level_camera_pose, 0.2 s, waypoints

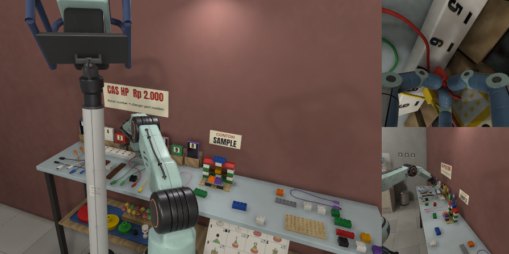R -245 773 1407, 19 82 53, 29 -57 77, 8, tips 0 -14 131, 9 6 131, -9 5 130. Base. Camera 829, 1 39 92, 100 -4 0
R439693602519582553529443577008t500500500i500500500m500500500 B500500500

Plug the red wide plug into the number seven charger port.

R438690599519582554529443577028t500492502i509505502m490506503
